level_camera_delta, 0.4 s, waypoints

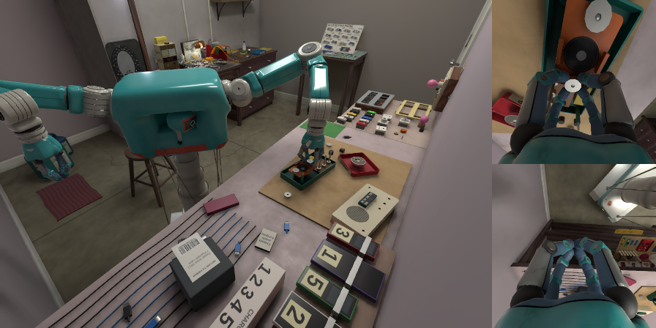R -561 421 520, 1 100 0, 99 -1 16, 5, tips 0 -9 124, 9 0 124, 0 9 123, -9 0 123. L 236 534 720, 0 100 0, -98 0 -19, 22, tips 0 16 122, 19 0 122, 0 -19 123, -16 0 122. Base. Camera 598, -1 60 80, 100 2 0

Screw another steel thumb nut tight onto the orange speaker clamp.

R500500500500500500499t500500500i500500500m500500500r500500501 L500498500500423500506t500504500i502500500m500497500r496500500 B500500500
